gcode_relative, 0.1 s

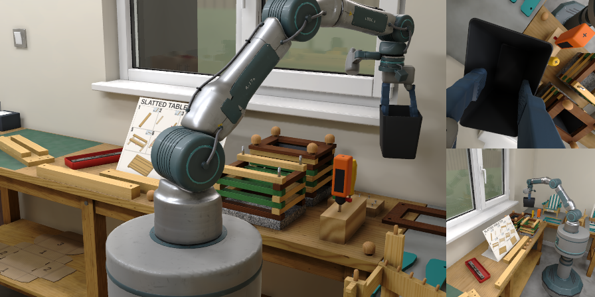R 531 -437 304, 0 0 -100, -4 100 0, 62. Base. Camera -1107 -351 647, 94 22 -27, 23 -97 0

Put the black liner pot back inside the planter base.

G91 G1 X-3.5 Y18.8 Z13.1 A-0.1 B-0.1 C3.4 S65.9
